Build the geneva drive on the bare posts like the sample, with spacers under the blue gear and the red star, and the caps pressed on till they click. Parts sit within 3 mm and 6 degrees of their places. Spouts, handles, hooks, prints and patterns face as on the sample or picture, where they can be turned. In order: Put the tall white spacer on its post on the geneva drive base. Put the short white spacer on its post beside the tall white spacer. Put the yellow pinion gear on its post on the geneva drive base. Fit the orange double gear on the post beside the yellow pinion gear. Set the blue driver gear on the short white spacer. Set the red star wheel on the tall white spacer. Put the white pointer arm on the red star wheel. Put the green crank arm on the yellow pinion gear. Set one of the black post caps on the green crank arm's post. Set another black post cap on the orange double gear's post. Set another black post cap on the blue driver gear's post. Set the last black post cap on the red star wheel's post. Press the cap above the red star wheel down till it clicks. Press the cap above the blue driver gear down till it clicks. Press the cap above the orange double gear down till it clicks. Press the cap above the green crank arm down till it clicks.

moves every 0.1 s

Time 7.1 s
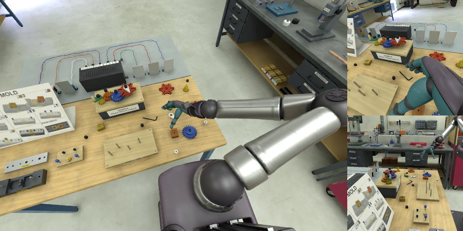C558 R493667353437574477465500594096t515488623i521606624m504606625r487607622l472604602e605584308

R500532499e503536501
R500529499e502531500
R500527499e500528500
R500524499e499523499
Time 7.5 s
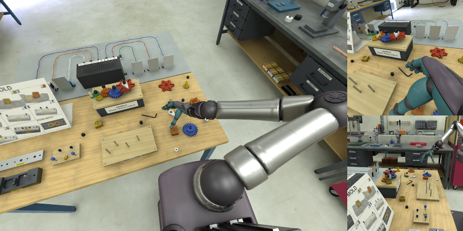C558 R493668353437574477465500594096t515488623i521606624m504606625r487607622l472604602e606586308

R500519499e496515498
Re496506498
hold
hold
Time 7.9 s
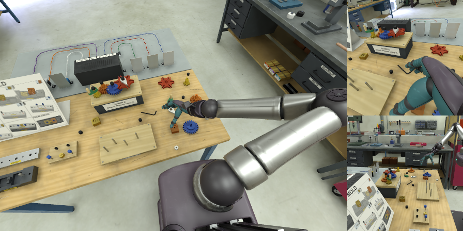C558 R494666353437574477465500594096t515488623i521606624m504606625r487607622l472604602e605582308

hold
hold
Ri499500500m500490500r500497501
Ri497500500m500465493r500476499l501488505
Ri495500500m501445471r501442481l504457504
